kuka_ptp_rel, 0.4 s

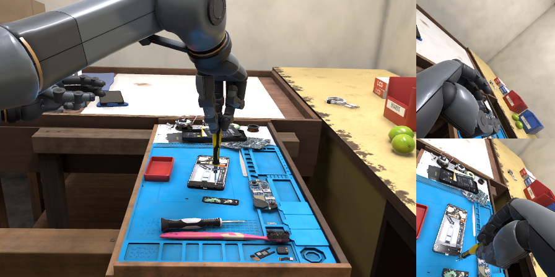R joints 61 48 -43 79 73 -65 -4, 726 -176 141, 3 -1 -100, 78 63 2, 4, tips 17 35 123, 24 57 125, 6 54 124, -14 43 56. L joints 121 14 -127 114 -145 100 60, 549 23 159, 89 -45 -2, -45 -89 -5, 43, tips 17 -17 124, 26 -76 125, 6 -76 125, -13 -40 67. Torso joints 497. Camera 451 -746 353, 39 85 -36, 91 -40 3

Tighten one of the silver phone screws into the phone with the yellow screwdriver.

R: PTP_REL {A1 -1.69, A2 0.05, A3 -3.79, A4 5.47, A5 -22.21, A6 -5.25, A7 38.48}
R: GRIP(0.0)
